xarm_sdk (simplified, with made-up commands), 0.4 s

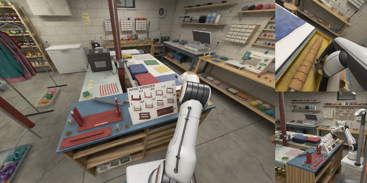R 683 -468 37, 12 2 -99, 14 -99 0, 13, tips 22 41 177, 22 88 179, 9 63 92, -14 60 82, -31 58 74. Base. Camera 27 141 676, 77 -12 -62, -16 -99 0
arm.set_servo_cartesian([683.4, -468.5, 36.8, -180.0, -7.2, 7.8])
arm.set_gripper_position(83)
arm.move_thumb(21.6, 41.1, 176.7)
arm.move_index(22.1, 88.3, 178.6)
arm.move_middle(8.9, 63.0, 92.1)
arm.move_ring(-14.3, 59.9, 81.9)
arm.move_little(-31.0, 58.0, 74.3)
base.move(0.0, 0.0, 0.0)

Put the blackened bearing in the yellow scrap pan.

arm.set_servo_cartesian([683.6, -468.1, 36.4, -180.0, -7.2, 7.8])
arm.set_gripper_position(106)
arm.move_thumb(21.5, 39.0, 176.8)
arm.move_index(22.0, 91.3, 179.0)
arm.move_middle(8.9, 63.0, 91.1)
arm.move_ring(-14.5, 59.9, 81.7)
arm.move_little(-30.4, 58.0, 74.5)
base.move(0.1, 0.0, 0.0)
